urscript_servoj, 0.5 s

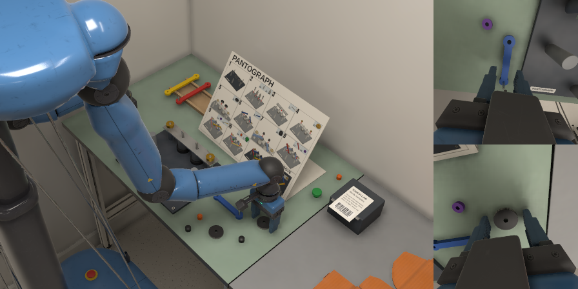R joints 23 8 76 0 -84 -22, 447 -368 796, 0 0 -100, -1 -100 0, 62. L joints -8 -14 107 0 -94 5, 346 178 843, 0 0 -100, -5 -100 0, 34. Torso joints 780. Base. Camera -340 -1011 2146, 47 51 -72, 74 -67 0
servoj([0.3941, 0.1317, 1.3331, 0.0023, -1.4619, -0.3861]) # right
rq_move(87) # right
servoj([-0.1383, -0.2413, 1.8750, 0.0005, -1.6348, 0.0851]) # left
rq_move(161) # left
set_torso([0.780])
set_base([0.000, 0.000, 0.0000])

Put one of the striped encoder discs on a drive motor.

servoj([0.3944, 0.1315, 1.3290, 0.0025, -1.4569, -0.3949]) # right
rq_move(196) # right
